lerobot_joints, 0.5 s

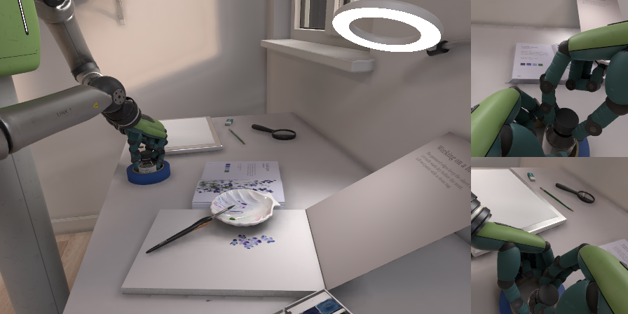R joints 39 22 -75 106 47 -54 24, 354 106 70, -28 18 -94, 56 83 0, 21, tips 15 27 124, 24 62 125, 6 65 125, -10 42 56, -22 41 51. L joints -21 40 -33 122 -16 -32 101, 351 117 31, 25 -66 -71, -94 -34 0, 22, tips 17 -21 124, 16 -71 125, 7 -45 63, -10 -43 56, -22 -42 51. Camera 788 -635 385, -24 90 -37, 97 24 -3
{"right_j1.pos": 39.3, "right_j2.pos": 22.3, "right_j3.pos": -75.1, "right_j4.pos": 105.9, "right_j5.pos": 47.5, "right_j6.pos": -53.8, "right_j7.pos": 24.4, "right_grip.pos": 22, "right_thumb_x.pos": 15.3, "right_thumb_y.pos": 27.4, "right_thumb_z.pos": 123.9, "right_index_x.pos": 23.5, "right_index_y.pos": 62.4, "right_index_z.pos": 125.5, "right_middle_x.pos": 5.6, "right_middle_y.pos": 65.3, "right_middle_z.pos": 124.5, "right_ring_x.pos": -10.3, "right_ring_y.pos": 41.6, "right_ring_z.pos": 56.3, "right_little_x.pos": -21.8, "right_little_y.pos": 41.5, "right_little_z.pos": 51.5, "left_j1.pos": -21.3, "left_j2.pos": 39.8, "left_j3.pos": -32.6, "left_j4.pos": 121.8, "left_j5.pos": -16.5, "left_j6.pos": -31.9, "left_j7.pos": 101.4, "left_grip.pos": 23, "left_thumb_x.pos": 16.8, "left_thumb_y.pos": -20.9, "left_thumb_z.pos": 124.5, "left_index_x.pos": 15.6, "left_index_y.pos": -70.6, "left_index_z.pos": 125.3, "left_middle_x.pos": 6.7, "left_middle_y.pos": -44.8, "left_middle_z.pos": 62.5, "left_ring_x.pos": -10.4, "left_ring_y.pos": -42.7, "left_ring_z.pos": 55.9, "left_little_x.pos": -21.9, "left_little_y.pos": -41.6, "left_little_z.pos": 50.9}

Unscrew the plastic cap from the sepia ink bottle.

{"right_j1.pos": 40.1, "right_j2.pos": 22.4, "right_j3.pos": -75.4, "right_j4.pos": 105.0, "right_j5.pos": 50.5, "right_j6.pos": -53.1, "right_j7.pos": 21.4, "right_grip.pos": 7, "right_thumb_x.pos": 15.4, "right_thumb_y.pos": 39.5, "right_thumb_z.pos": 120.4, "right_index_x.pos": 22.6, "right_index_y.pos": 55.9, "right_index_z.pos": 123.5, "right_middle_x.pos": 5.6, "right_middle_y.pos": 59.3, "right_middle_z.pos": 122.6, "right_ring_x.pos": -10.4, "right_ring_y.pos": 42.6, "right_ring_z.pos": 55.7, "right_little_x.pos": -21.5, "right_little_y.pos": 41.9, "right_little_z.pos": 51.1, "left_j1.pos": -21.2, "left_j2.pos": 39.7, "left_j3.pos": -32.7, "left_j4.pos": 121.6, "left_j5.pos": -16.4, "left_j6.pos": -31.8, "left_j7.pos": 101.4, "left_grip.pos": 7, "left_thumb_x.pos": 17.6, "left_thumb_y.pos": -41.7, "left_thumb_z.pos": 118.6, "left_index_x.pos": 17.6, "left_index_y.pos": -52.4, "left_index_z.pos": 120.3, "left_middle_x.pos": 6.7, "left_middle_y.pos": -44.9, "left_middle_z.pos": 62.5, "left_ring_x.pos": -10.2, "left_ring_y.pos": -42.3, "left_ring_z.pos": 56.1, "left_little_x.pos": -21.4, "left_little_y.pos": -41.4, "left_little_z.pos": 51.2}
